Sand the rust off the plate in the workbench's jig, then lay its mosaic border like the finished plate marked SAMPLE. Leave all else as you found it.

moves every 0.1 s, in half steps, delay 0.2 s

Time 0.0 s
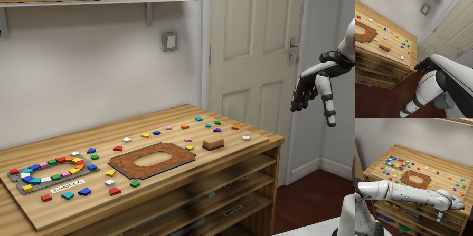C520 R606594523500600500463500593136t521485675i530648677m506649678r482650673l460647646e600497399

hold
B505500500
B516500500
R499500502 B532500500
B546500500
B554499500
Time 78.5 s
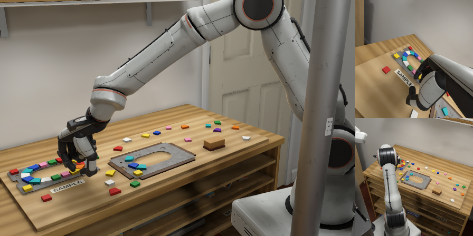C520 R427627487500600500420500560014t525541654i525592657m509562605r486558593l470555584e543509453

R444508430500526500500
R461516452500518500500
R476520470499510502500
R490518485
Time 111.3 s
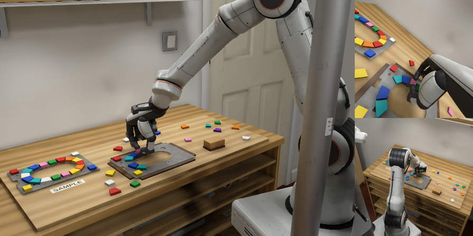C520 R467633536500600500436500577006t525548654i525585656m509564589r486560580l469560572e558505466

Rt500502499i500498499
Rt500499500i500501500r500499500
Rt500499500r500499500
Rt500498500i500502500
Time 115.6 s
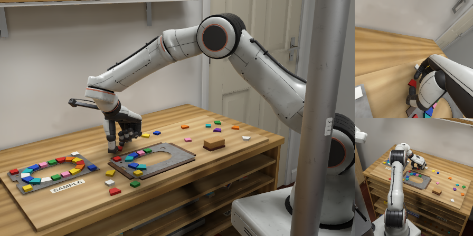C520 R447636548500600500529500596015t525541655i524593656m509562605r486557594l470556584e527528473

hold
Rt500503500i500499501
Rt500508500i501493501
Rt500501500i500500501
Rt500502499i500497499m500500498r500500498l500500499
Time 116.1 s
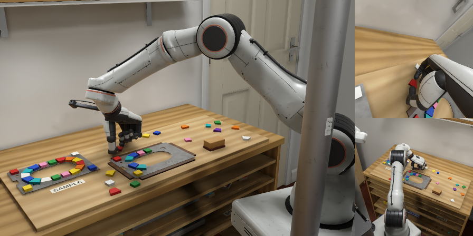C520 R447636548500600501529500596014t525541654i525592655m509562605r486557594l470556584e527528473

Rt501504498i501495498m500499495r500500496l501500496
Rt501507497i501493498r500500496l501501496
Rt500505498m500500495r500500496l501501496
Rt500505499m500500495r500500496l501501496
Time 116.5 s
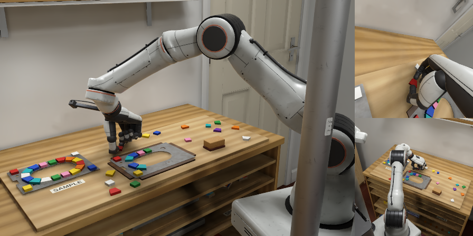C520 R447636548500600501529499596008t525546654i525589655m509561603r486557592l470556583e527528473

Ri501495499m500500496r500500496
Ri501494499m500500496r500501496l500501497
Rt501505498m500500496r500501496l500501497
Rt501506498m500500496r500501496l500501497
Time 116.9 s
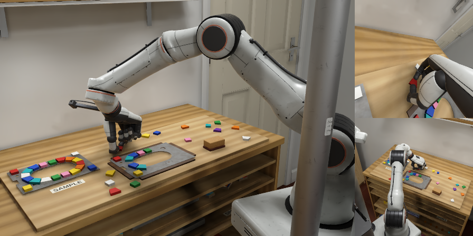C520 R447636548500600500529500596006t525547654i525588655m509561596r486557586l470557578e527528473

Ri501494498m500501496r499501497l500501497
R502500497
R502492497t500506498m500502498r499502498l500501498
R504480498500502500500
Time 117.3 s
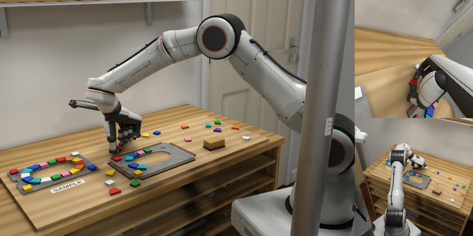C520 R447636548500600500529500596006t525547654i525587655m509561591r486558582l470558574e527528473

R513462498499508502500
R523452497499516502500i501493498r500502499
R538462494500534500500
R547478495501552498500
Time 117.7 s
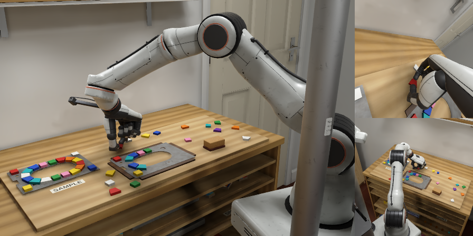C520 R447633547500600500531500595006t524547654i525587656m509563589r486559580l469559572e528527473

R545492494499560497500
R540496495498562499500
R534498497498560499500
R532500498499560497500
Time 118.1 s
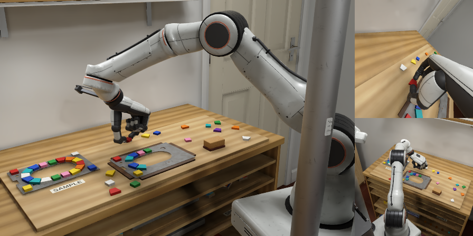C520 R456627546499600500561500579006t524547654i525587656m509563589r486561579l469559572e528527473

R528500496499560497500
R525500496498560499500
R524500498498560499500
R524502498498562499500
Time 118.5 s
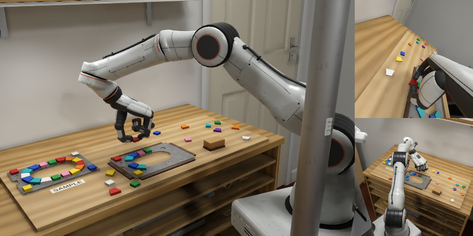C520 R462627546499600501589500545006t524547654i525587656m509563589r486561579l469559572e523535478

R524502495498560499500
R524500498498560499500
R524500498498560499500
R524500498500560500500
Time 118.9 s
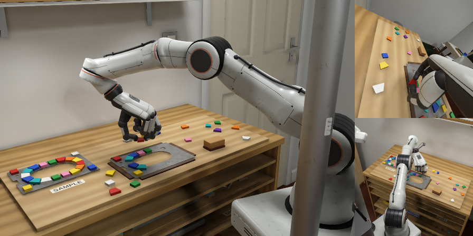C520 R467627545499600501600501501006t524547654i525587656m509563589r486561579l469559572e521544485

R523502497499560502500
R523502497497558501500
R524504498497560501500
R523504497497560501500
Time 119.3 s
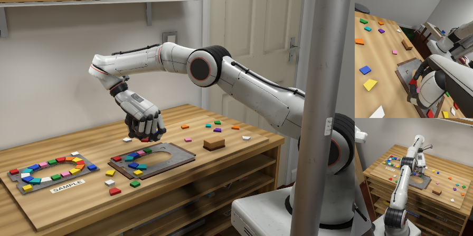C520 R471627545499600501591501458006t524547654i525587656m509563589r486561579l469559572e522550492

R521504496499560502500
R521506496499558502500
R515506497499546502500
R510506499499534502500
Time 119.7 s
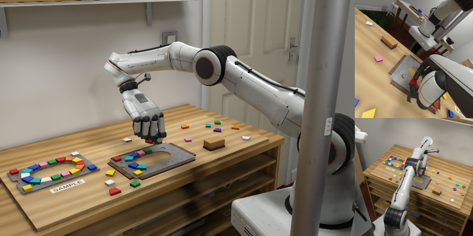C520 R475628544500600501563501422006t524547654i525587656m509563589r486561579l469559572e527550498

R508508498499520502500
R507508500
R505504499501502503500
hold
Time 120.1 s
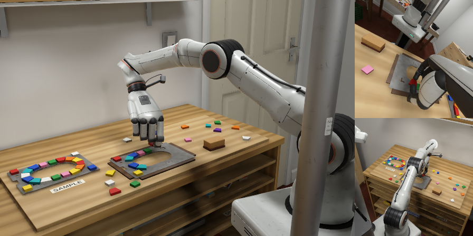C520 R477630544500600500540500408006t524547654i525587656m509563589r486561579l469559572e531547500

hold
hold
hold
R503504499500502500500
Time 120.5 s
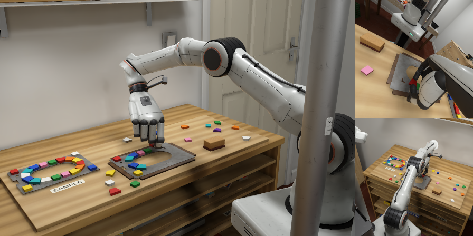C520 R477631544499600501539501408006t524547654i525587656m509563589r486561579l469559572e532545500

R503508499
R503514499498502499500
R501514498
R501510498
R501504498t501505498i501495497
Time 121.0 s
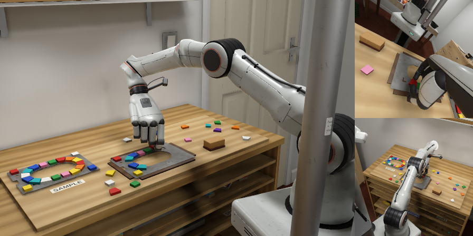C520 R477633544500600500538500407006t524547654i525587656m509563589r486561579l469559572e531547501

Rt500502499i500498499
Rt500499500i500501500
Rt500499500
Rt500498500i500502500
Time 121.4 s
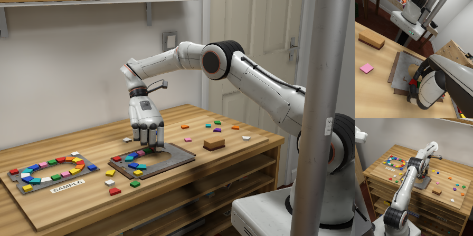C520 R477635544500600500537500407007t524547654i525587656m509563589r486561579l469559572e531548501

Rt500497500i500503500
Rt500496500i499504500
Ri499504500
Rm500499502r500499502l500499502
Rt500499500i500501500m500499508l501496504
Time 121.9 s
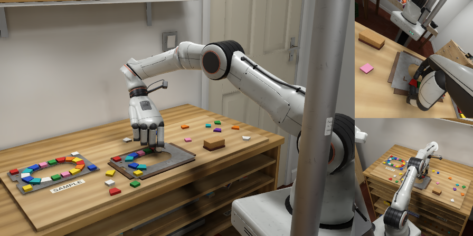C520 R477635544500600500537500407012t524543654i525591656m509563589r486561579l469559572e531548501

Ri500499500m500499508r500497508l500499506
Rm500500509r500498506l501497506
Rm500500508l501499507
Rm500500506r500500503l501499506
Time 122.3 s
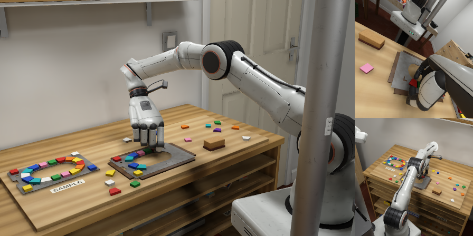C520 R477635544500600500537500407015t524541654i524593656m509562596r486559583l469557576e531548501

Rr500500503
R503496499m500500502r500500503
R503490499r500500503
R504480500r500500503l501500501
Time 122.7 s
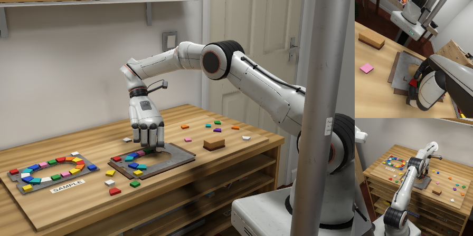C520 R477635544500600500537500407015t524541654i524592656m509562604r486558589l470555583e531548501

R513466505502502501500
R526458515502506501500r500499502
R553468533500512500500
R576484549498518499500
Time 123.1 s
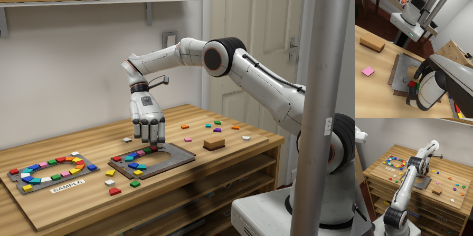C520 R479630545499600501536501407015t524541654i524592656m509562605r486558593l470555585e532545501

R586496555498522499500
R586498555500522500500
R588498556500524500500
R586498555500524500500
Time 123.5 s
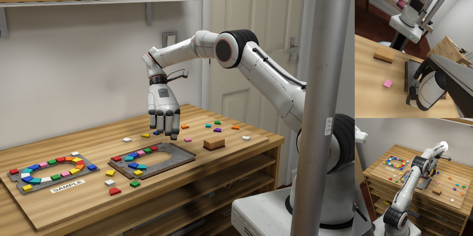C520 R494627555499600500523500403015t524541654i524592656m509562605r486557594l470555585e541541504

R586498555500524500500
R586498555501524498500
R585498557501524498500
R585498557501526498500
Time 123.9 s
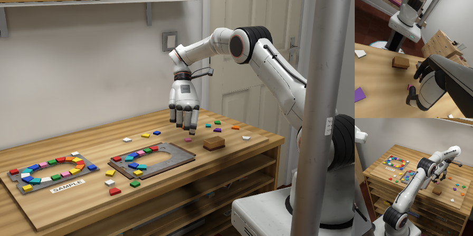C520 R513627567499600500505500400015t524541654i524592656m509562605r486557594l470555585e551539510

R586498555500526500500
R584500554502524501500
R583500556503522499500
R585498557501522498500
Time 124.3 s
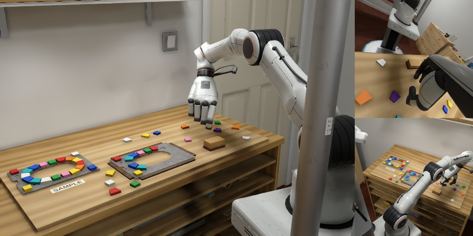C520 R531627580499600500486499401015t524541654i524592656m509562605r486557594l470555585e562542517

R587502558501522498500
R584506554503520499500
R563514539503514499500
R540520526501510498500
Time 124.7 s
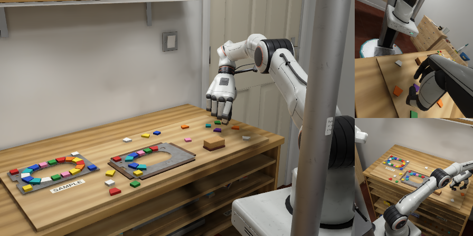C520 R547627591499600500471500404015t524541654i524592656m509562605r486557594l470555585e572549523

R520520514
R509516505
R502506501503500499500
hold
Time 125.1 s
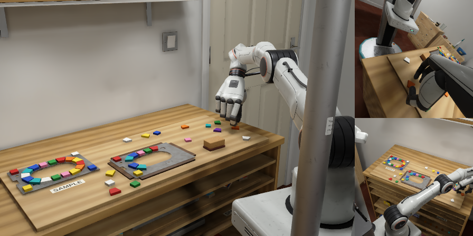C520 R557631597500600500463500407015t524541654i524592656m509562605r486557594l470555585e577558528

hold
hold
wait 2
R499498497
R498498496
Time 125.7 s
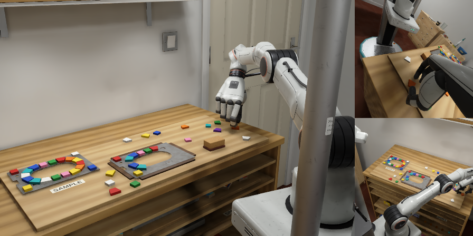C520 R558632598500600501463501407015t524541654i524592656m509562605r486557594l470555585e577558528

hold
hold
hold
R502508497
R500516496
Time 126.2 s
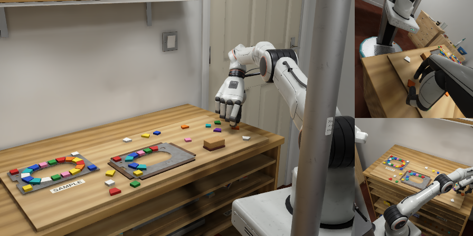C520 R557632597500600501463501407015t524541654i524592656m509562605r486557594l470555585e577558528

R500518496
R499514497
R501510498
R501508498
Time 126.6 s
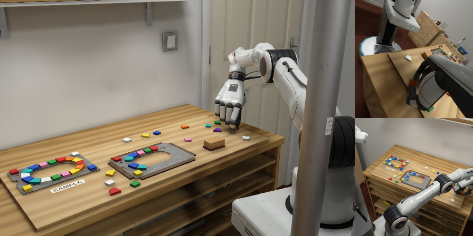C520 R557635597500600501463501407015t524541654i524592656m509562605r486557594l470555585e577558528

hold
Ri500501501
Rt500502500i500499501
Rt500508500i500493501
Rt500501500i500500501
Rt500502499i500498500m500500498r500501498l500500498
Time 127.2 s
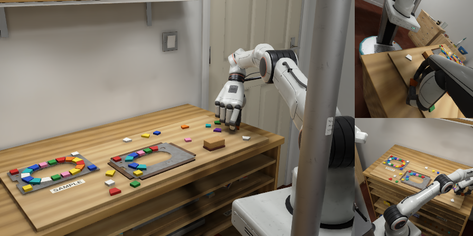C520 R557636597500600501463501407014t524541654i525592655m509562605r486557594l470555585e577558528

Rt501504498i501495498m500499495r500500496l501500496
Rt501507497i501493498r500500496
R503502499t501505498m500500495r500500496l501501496
Rt500505499m500500495r500500496l501501496
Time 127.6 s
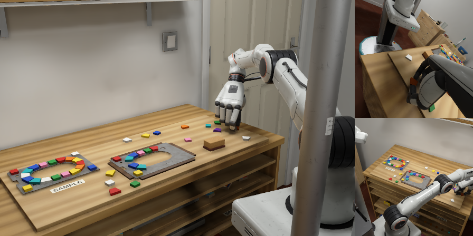C520 R557637597500600501463501407008t524546654i525589655m509562603r486557592l470555583e577558528

Rm500500496r500500496
Ri501495499m500500496r499501496l500501497
Ri501494499m500500496r499501496l500501497
Rm500500496r500501496l500501497
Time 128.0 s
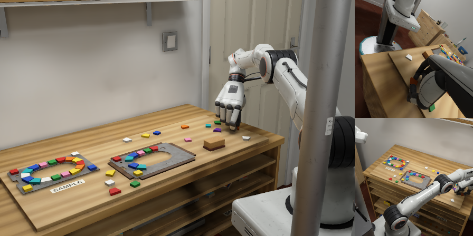C520 R557637597500600501463501407005t525548654i525588655m509561596r487557587l471556578e577558528

Rt501505498m500501496r500501497l500501497
R503500499
R503494499i501494498m500502498r499502498l500501498
R501482498
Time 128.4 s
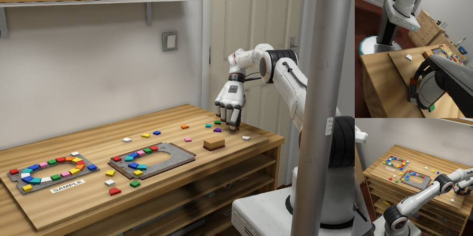C520 R557637597500600501463501407005t525548654i525588655m509561592r486558582l470558574e577558528

R495464493500494500500
R486454487500482500500t500506498i501494498r500502499
R468460475500464500500
R456476465500448500500
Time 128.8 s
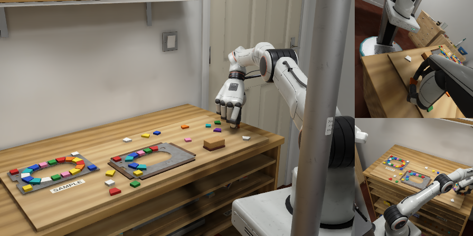C520 R557633597500600501465501406007t525548654i525587656m509563589r486560580l469559572e577557527

R450488459499440497500
R451494457499438497500
R454498459499440497500
R456500460498438499500
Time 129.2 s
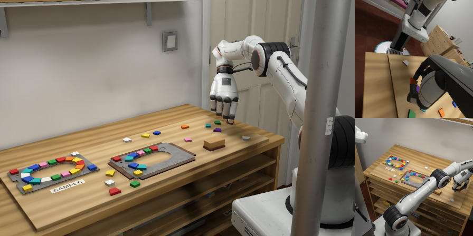C520 R549627591499600502499502400006t524548654i525587656m509563589r486561579l469559572e568551523

R457500463498440499500
R457498463499438497500
R458496464499440497500
R459498467498440499500
